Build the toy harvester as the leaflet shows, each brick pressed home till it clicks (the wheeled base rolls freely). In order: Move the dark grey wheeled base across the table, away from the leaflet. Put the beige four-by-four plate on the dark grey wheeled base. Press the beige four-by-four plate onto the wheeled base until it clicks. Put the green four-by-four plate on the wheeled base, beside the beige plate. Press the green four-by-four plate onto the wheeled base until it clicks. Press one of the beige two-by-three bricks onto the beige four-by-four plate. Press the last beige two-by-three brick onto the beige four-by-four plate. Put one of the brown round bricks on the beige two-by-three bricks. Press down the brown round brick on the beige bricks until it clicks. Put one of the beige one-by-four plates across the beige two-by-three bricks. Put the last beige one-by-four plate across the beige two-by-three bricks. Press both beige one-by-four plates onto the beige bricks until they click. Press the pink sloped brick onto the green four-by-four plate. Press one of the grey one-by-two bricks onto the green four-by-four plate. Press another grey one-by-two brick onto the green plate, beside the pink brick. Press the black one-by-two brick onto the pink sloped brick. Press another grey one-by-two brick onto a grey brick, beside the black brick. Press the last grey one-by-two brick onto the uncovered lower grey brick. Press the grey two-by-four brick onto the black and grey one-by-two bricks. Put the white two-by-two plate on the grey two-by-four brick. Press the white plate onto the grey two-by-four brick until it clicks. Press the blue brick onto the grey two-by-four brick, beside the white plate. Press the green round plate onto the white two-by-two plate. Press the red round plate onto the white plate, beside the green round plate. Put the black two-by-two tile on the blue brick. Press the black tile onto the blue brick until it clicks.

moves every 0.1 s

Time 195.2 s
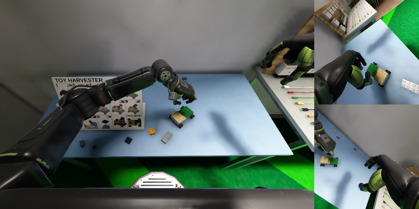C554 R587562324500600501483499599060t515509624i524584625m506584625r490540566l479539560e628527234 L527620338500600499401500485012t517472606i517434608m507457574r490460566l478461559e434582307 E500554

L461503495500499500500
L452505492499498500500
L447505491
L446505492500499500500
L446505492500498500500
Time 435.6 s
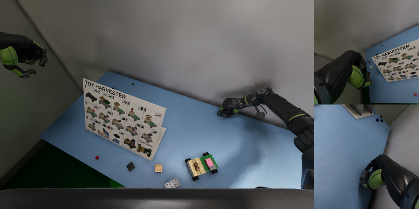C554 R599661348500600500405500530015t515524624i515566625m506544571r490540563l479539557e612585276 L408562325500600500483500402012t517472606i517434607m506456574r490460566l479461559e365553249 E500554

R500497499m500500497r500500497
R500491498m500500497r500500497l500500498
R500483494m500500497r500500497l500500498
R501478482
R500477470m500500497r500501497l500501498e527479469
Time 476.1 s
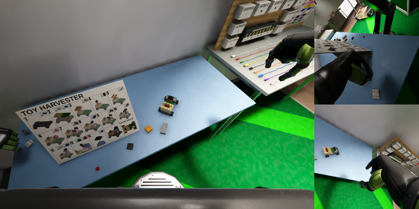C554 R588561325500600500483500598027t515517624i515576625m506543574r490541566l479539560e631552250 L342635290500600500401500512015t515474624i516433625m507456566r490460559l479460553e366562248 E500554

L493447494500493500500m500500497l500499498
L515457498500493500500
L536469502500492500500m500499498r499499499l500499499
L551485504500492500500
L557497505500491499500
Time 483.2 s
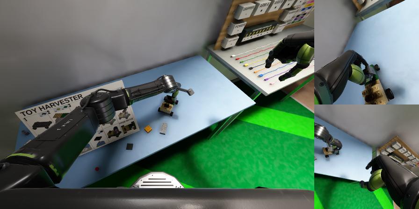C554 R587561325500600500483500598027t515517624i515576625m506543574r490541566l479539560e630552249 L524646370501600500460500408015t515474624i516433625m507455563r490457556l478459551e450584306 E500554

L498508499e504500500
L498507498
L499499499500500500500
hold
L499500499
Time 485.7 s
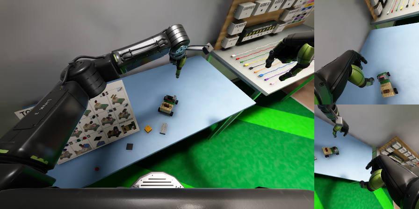C554 R587561325500600500483500598027t515517624i515576625m506543574r490541566l479539560e630552249 L524594370501600500475500403035t515488624i515419625m506456574r490460565l479461559e447559313 E500554

L481450497500492500500r500500501
L466461497500492501500e479480501
L453474496500493501500e467487500
L446489495499493500500e458498497
L444500494499492500500e458504495
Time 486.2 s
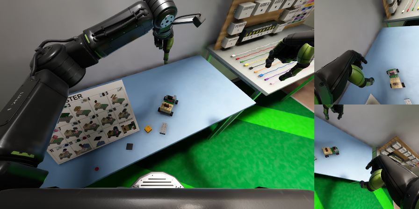C554 R587560325500600500483500598027t515517624i515576625m506543574r490541566l479539560e630552250 L505576368501600500488500401035t515487624i515419625m506456574r490460566l479461560e433551314 E500554

L443507494499491500500
L444508494500491500500
L444508494500491501500
L444507494499491501500
L444507495499491500500e462506482
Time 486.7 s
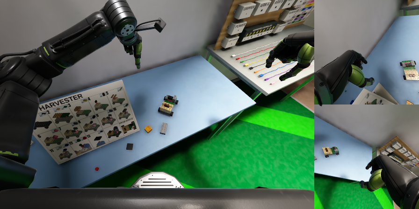C554 R587560325500600500482500598027t515517624i515576625m506543574r490541566l479539560e631552249 L475580365501600500506500400035t515487624i515419625m506456574r490460566l479461560e410556307 E500554

L444508495499491500500e463504480
L444508494500491500500e463502477
L444508494500491500500e465504475
L444506494500491501500
L444507495499490501500
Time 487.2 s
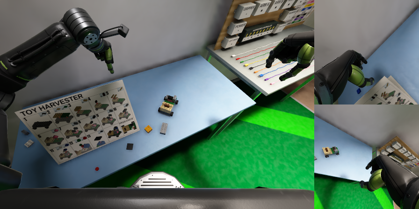C554 R588561325500600500482500598027t515517624i515576625m506543574r490541566l479539560e631552249 L445585363501600500522500403035t515487624i515419625m506456574r490460566l479461560e391558294 E500554

L444507494500490500500
L444507493500490500500
L444507491500490500500
L445507489500491500500
L446508487500491501500e478496467
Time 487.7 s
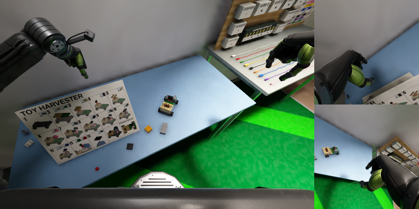C554 R588561325500600500483500598027t515517624i515576625m506543574r490541566l479539560e631552249 L416589359501600500540499408035t515487624i515419625m506456574r490460566l479461560e377559278 E500554

L446508485500490501500
L447507482500490500500
L448507480500490500500
L449507479500491500500
L449507478500491500500
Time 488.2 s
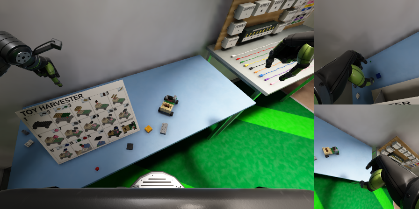C554 R588561325500600500483500598027t515517624i515576625m506543574r490541566l479539560e631552250 L390593351501600500554499416035t515487624i515419625m506456574r490460566l479461560e368557260 E500554

L449507477500491501500
L448508477500491501500
L449508478500491500500
L449507478500491500500
L449507478500491501500
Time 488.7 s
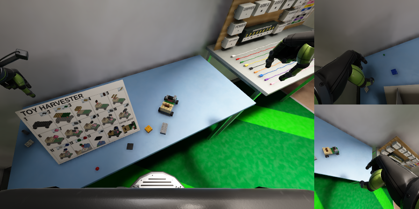C554 R588561325500600500483500598027t515517624i515576625m506543574r490541566l479539560e631552250 L359598339501600500569499427035t515487624i515419625m506456574r490460566l479461560e365552244 E500554

L449507477500492501500
L449507477500492500500
L450508477500492500500
L451510478501492501500
L452515479501493501500
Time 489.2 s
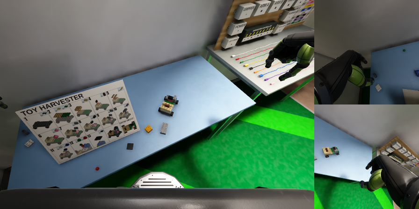C554 R588560325500600500483500598027t515517624i515576625m506543574r490541566l479539560e631552250 L332604327501600500579499438035t515487624i515419625m506456574r490460566l479461560e364548236 E500554

L456524480500493501500
L464534484500493501500
L475543489500494501500
L484549492500494501500
L493553495500495501500
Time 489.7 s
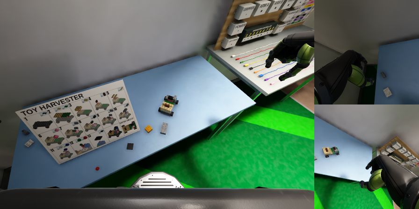C554 R588560325500600500483500598027t515517624i515576625m506543574r490541566l479539560e631552250 L315624320500600500586500448035t515487624i515419625m506456574r490460566l479461560e364552240 E500554

L499554498500495501500
L501550499500495500500
L501543499501496500500e504518520
L501533499e504514516
L501520500
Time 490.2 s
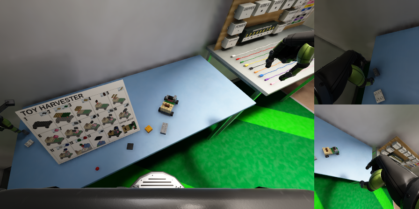C554 R588560325500600500483500598027t515517624i515576625m506543574r490541566l479539560e631552250 L314649319500600500589500455035t515487624i515419625m506456574r490460566l479461560e366562249 E500554

L501510498
L501502499
hold
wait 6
L501498499
hold
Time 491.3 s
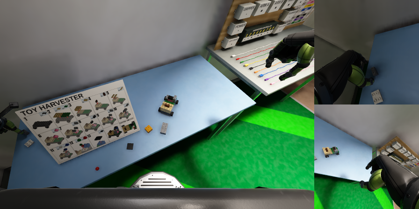C554 R588560325500600500483500598027t515517624i515576625m506543574r490541566l479539560e631552250 L314652319500600500589500455035t515487624i515419625m506456574r490460566l479461560e367563250 E500554

L501498500
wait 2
L502504501t500495500i500505500
L503509503
L502512502i500505500
L501513501t500496500i500505500
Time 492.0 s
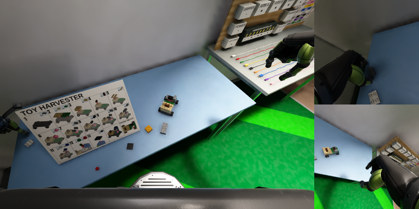C554 R588560325500600500483500598027t515517624i515576625m506543574r490541566l479539560e631552250 L315656320500600500589500455029t515483624i515423625m506456574r490460566l479461560e368566253 E500554

L501512500500500501500t500496500i500505500
L501510499t500496500i500505500
Lt500496500i500505500
L501500499500500500500t500496500i500505500
Lt500496500i500505500
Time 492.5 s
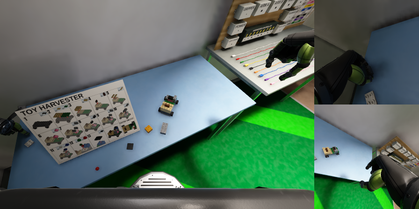C554 R588560325500600500483500598027t515517624i515576625m506543574r490541566l479539560e631552250 L315660320500600500589500455020t515478625i515430626m506456574r490460566l479461560e369569255 E500554

Lt500495500i500505500
Lt500495500i500503500
L500499500t500495499i500506499l500500499
Lt501490497i502512497m500500497r500500497l500500497
Lt501485496i502517495l501500497
L501497499t501485496i502516495m500500497r500500497
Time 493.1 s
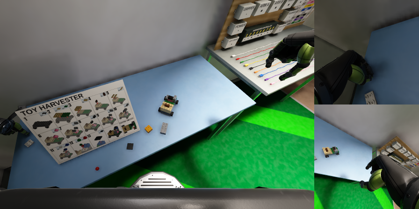C554 R588560325500600500483500598027t515517624i515576625m506543574r490541566l479539560e631552250 L315661321500600500589500455015t515475624i516433626m506456572r490460564l479461557e369569255 E500554

L501487499t501483496i502517495m500500497r500500497l501499497
L501474499i502516495m500500497
L502460500500502500500m500500497r500500497
L506451502500504500500m500500497r500500497l500500498
L514448505500505500500
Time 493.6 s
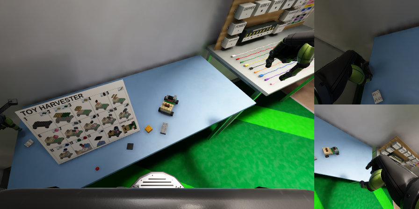C554 R588560325500600500483500598027t515517624i515576625m506543574r490541566l479539560e631552250 L316645321499600500588501452015t515475624i515434625m506456568r490460560l479460554e366560248 E500554

L523451510500506499500m500500497r500499497l500500498
L533459515500506499500
L540467519500506499500m500500497l500499498
L545475521500507500500
L548481522499508500500m500499498r499499499l500499499
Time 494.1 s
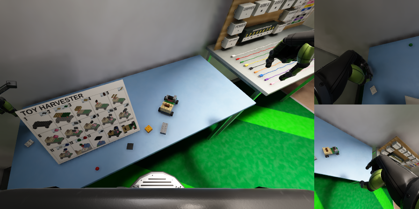C554 R588560325500600500483500598027t515517624i515576625m506543574r490541566l479539560e631552250 L333625329499600500582501442015t515475624i515434625m506456563r490459557l478459551e365553242 E500554

L550484523500508499500
L549485523500508499500
L549485523500509500500r500498499l500499500
L549484523500509500500
L549485522500509499500
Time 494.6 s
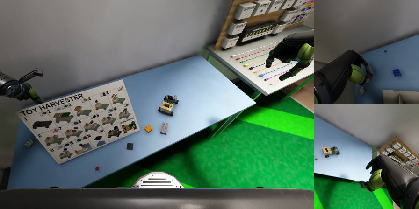C554 R588560325500600500483500598027t515517624i515576625m506543574r490541566l479539560e631552250 L360617342499600500572501430016t515475624i515434625m506455562r490457556l478458551e366556249 E500554

L550484522500509499500e506505525
L549484522500509500500e507503526
L549484523500510500500
L549485522500510500500
L549484521500510500500
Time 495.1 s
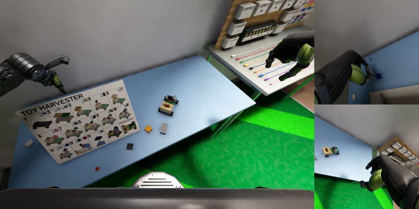C554 R588561325500600500483500598027t515517624i515576625m506543574r490541566l479539560e631552250 L386609355499600500558500419016t515475624i515434625m506455562r490457556l478458551e370559263 E500554

L550485519500510499500
L550484518500510499500
L551485515500510500500e517500530
L552485513500511500500e518499529
L552485511500511500500e520498529
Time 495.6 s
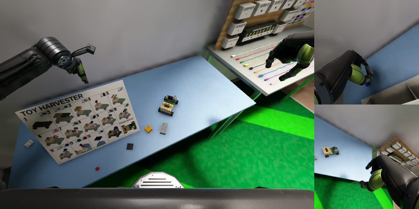C554 R588561325500600500483500598027t515517624i515576625m506543574r490541566l479539560e631552249 L414601364500600500542500409016t515475624i515434625m506455562r490457556l478458551e378561279 E500554

L553485508500510500500
L553484507500510499500
L553485506500511499500
L553485505500511500500
L553485504500510500500e529494526
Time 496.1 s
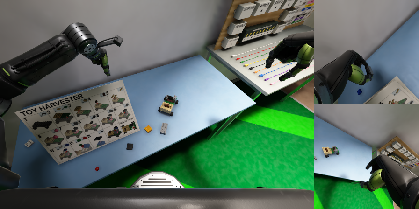C554 R588561325500600500483500598027t515517624i515576625m506543574r490541566l479539560e631552249 L443594368500600499523499403016t515475624i515434625m506455562r490457556l478458551e391560294 E500554

L553485505501510500500e529491524
L552485505501510499500
L552485505500510499500
L553484505500510500500
L553485505500510500500
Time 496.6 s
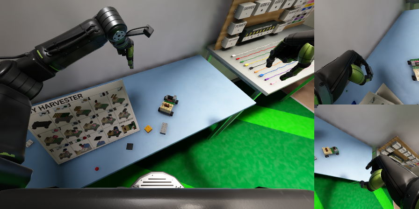C554 R588560325500600500483500598027t515517624i515576625m506543574r490541566l479539560e631552250 L472585371500600499504499400016t515475624i515434625m506455562r490457556l478458551e409555306 E500554

L552485505501510499500
L552486505501509499500e542490514
L552488505501509500500e544488512
L551498505501509500500e544494509
L548511504500509499500e541502506
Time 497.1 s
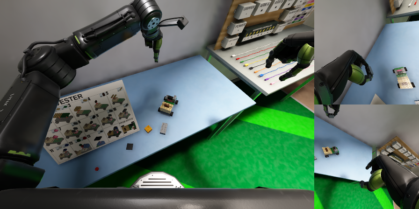C554 R587561325500600500483500598027t515517624i515576625m506543574r490541566l479539560e630552249 L498580374499600500488499401016t515475624i515434625m506455562r490457556l478458551e432551313 E500554

L537528502500508499500
L523543501501508499500
L510552500501508499500
L502555499501507499500
L498556498500506500500
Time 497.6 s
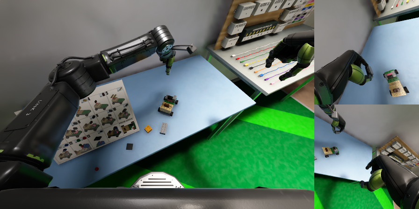C554 R587560325500600500483500598027t515517624i515576625m506543574r490541566l479539560e630552250 L513600376500600499473499404016t515475624i515434625m506455562r490457556l478458551e439563313 E500554

L498555498500506500500e500526495
L499555498501506500500e501524494
L499554498501506499500
L499550498500505499500
L498543499500504499500
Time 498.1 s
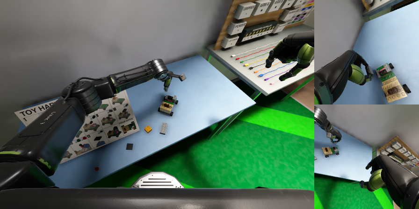C554 R587561325500600500483500598027t515517624i515576625m506543574r490541566l479539560e630552249 L513633376500600499462499408016t515475624i515434625m506455562r490457556l478458551e440577309 E500554

L498532499
L499522498
L499510498
hold
hold
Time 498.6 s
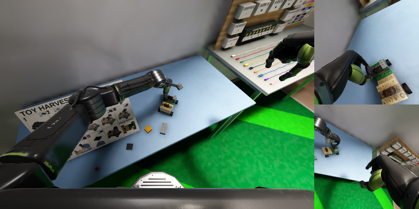C554 R587561325500600500483500598027t515517624i515576625m506543574r490541566l479539560e630552249 L512644376500600499460500408016t515475624i515434625m506455562r490457556l478458551e442582307 E500554

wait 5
L499499499
L498499499
L498499499
hold
hold
L500499498
L501499496t500483495
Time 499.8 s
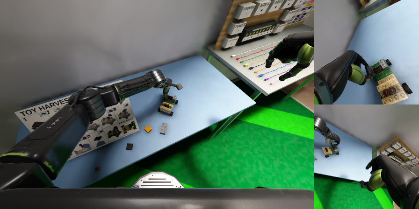C554 R587561325500600500483500598027t515517624i515576625m506543574r490541566l479539560e630552249 L512644376500600499460500408016t515475624i515434625m506455562r490457556l478458551e441582307 E500554

L503499494
hold
L500499497
L500499498
hold
L500499498
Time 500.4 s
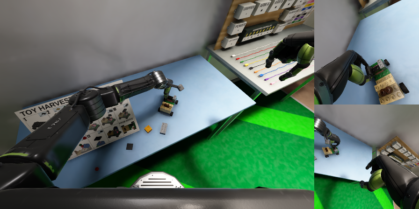C554 R587561325500600500483500598027t515517624i515576625m506543574r490541566l479539560e630552249 L513644374500600500460500408015t514475624i515434625m506455562r490457556l478458551e442583307 E500554

L500500498
L500501499
L499503499
L499504499
L499505499
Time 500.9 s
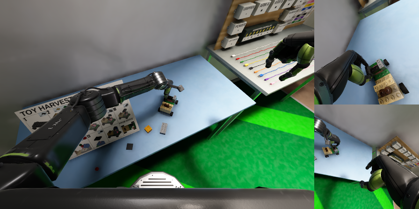C554 R587561325500600500483500598027t515517624i515576625m506543574r490541566l479539560e630552250 L514645374501600500460500408015t513475624i515434625m506455562r490457556l478458551e442583307 E500554

L499507499t503484496
L499509498500500501500
L499497499500500500500
hold
hold
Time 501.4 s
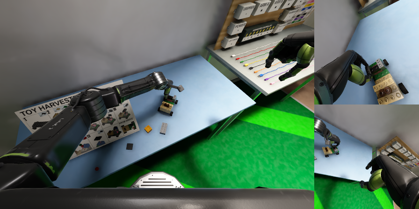C554 R587561325500600500483500598027t515517624i515576625m506543574r490541566l479539560e630552250 L514645375501600500460500408016t515475624i515434625m506455562r490457556l478458551e442584307 E500554

hold
hold
hold
hold
hold
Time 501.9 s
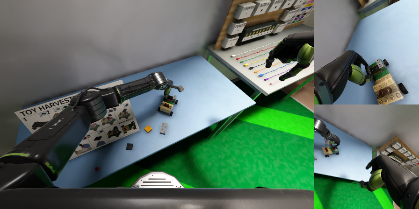C554 R587561325500600500483500598027t515517624i515576625m506543574r490541566l479539560e630552249 L514645374501600500460500408016t515475624i515434625m506455562r490457556l478458551e442584307 E500554

L499498499500500501500t501490498i502510498
L499497498t500498500i500502500
Lt500502500i500498500
L499496499t500504500i500496500
L499491499t500507500i500492500m500500502r500501501l500501501
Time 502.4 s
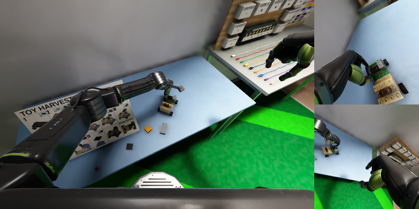C554 R587561325500600500483500598027t515517624i515576625m506543574r490541566l479539560e630552249 L514645374500600500460500408019t515477624i515431625m506455562r490457556l478458551e442583307 E500554

L499486499t500507500i500492500m500501506r500501502l500500503
L499483499t500504500i500495500m500502507r500502506l500501504
L499484499t500501500m500501507r500501504l501503504
L499489499m500500506r500502506l501502505
Lr500501505l500500503
